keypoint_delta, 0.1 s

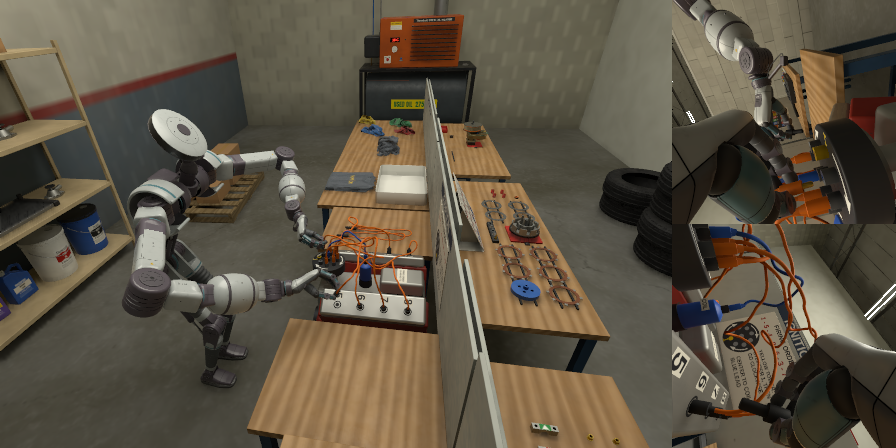R -47 970 1079, 86 44 -27, 51 -61 61, 13, tips 21 39 154, 34 72 156, 9 71 155. L -105 950 1398, 87 32 -36, 34 13 93, 7, tips 20 -43 153, 34 -70 155, 10 -72 154. Base. Camera 1148, -2 52 85, 100 4 0

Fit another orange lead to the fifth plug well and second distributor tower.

R502536509506492508493508492t504534487i497481492m499484492 L500500500498499494502501507t505469488i496517493m498513494 B500500500
